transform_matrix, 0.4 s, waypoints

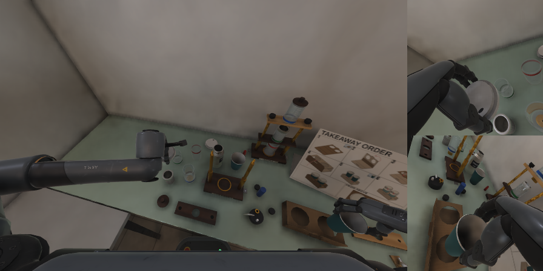R 219 -518 975, 1 1 -100, 77 64 1, 67, tips 17 4 124, 27 88 125, 6 87 125, -14 42 56. L 459 166 1041, 0 0 -100, -93 -36 0, 78, tips 18 1 124, 28 -94 124, 6 -93 124, -14 -43 56. Base. Head 0 49. Camera 128 0 1527, 66 0 -75, 0 -100 0
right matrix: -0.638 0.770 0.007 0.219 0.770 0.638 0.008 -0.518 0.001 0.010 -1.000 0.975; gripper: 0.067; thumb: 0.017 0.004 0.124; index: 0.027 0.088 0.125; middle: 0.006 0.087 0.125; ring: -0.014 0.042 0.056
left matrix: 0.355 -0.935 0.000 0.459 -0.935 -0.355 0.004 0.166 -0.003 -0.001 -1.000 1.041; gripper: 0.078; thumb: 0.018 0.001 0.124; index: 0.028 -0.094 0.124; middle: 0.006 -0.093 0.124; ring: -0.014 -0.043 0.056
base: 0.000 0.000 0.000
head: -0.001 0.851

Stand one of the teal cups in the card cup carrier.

right matrix: -0.638 0.770 -0.001 0.217 0.770 0.638 0.006 -0.519 0.005 0.003 -1.000 0.939; gripper: 0.053; thumb: 0.017 0.013 0.124; index: 0.027 0.082 0.125; middle: 0.006 0.082 0.124; ring: -0.013 0.042 0.056
left matrix: 0.355 -0.935 0.000 0.459 -0.935 -0.355 0.004 0.166 -0.003 -0.001 -1.000 1.040; gripper: 0.063; thumb: 0.018 -0.009 0.125; index: 0.028 -0.089 0.125; middle: 0.006 -0.090 0.124; ring: -0.013 -0.043 0.056
